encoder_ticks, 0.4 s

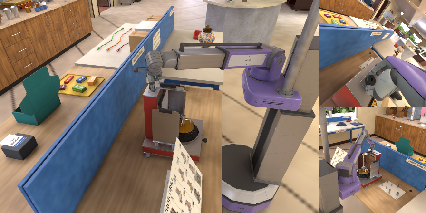R joints -37 99 240 -36 -111 104, 660 327 418, 0 0 -100, 24 -97 0, 24, tips 14 28 122, 24 67 123, 6 66 123, -8 29 65, -17 31 56. Torso joints 707. Base. Camera 401 1303 1021, 18 -79 -59, -98 -21 -1
1626,3174,240,1635,785,3226,24,14,28,122,24,67,123,6,66,123,-8,29,65,-17,31,56,707,0,0,2048

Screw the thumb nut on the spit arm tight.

1626,3182,186,1628,974,2954,27,14,25,122,24,70,123,5,69,123,-8,28,65,-17,31,57,707,0,0,2048
